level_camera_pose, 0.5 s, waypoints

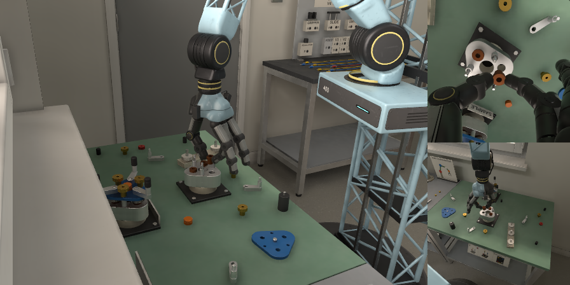R -1 442 946, 2 100 -1, 83 -2 -56, 15, tips 0 -20 175, 30 95 176, 0 18 177, -30 95 176. Base. Camera 562, 1 40 92, 100 -2 0
R500611486502600499583498444015t500500500i500500500m500500500r500500500 B500500500

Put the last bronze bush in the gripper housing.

R501616486502600499583497444001t500518493m500473488
